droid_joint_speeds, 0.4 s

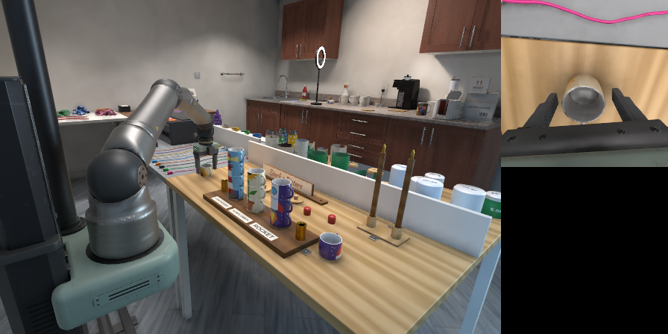R joints -53 62 -12 57 12 63 122, 504 505 35, -1 0 -100, 99 17 -1, 84. Torso joints 497. Base. Camera -58 -618 455, 56 77 -31, 81 -58 1

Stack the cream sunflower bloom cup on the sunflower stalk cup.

[0.00, 0.03, 0.00, -0.01, 0.00, -0.02, 0.00, 0.24, 0.000, 0.000, 0.000, 0.000]
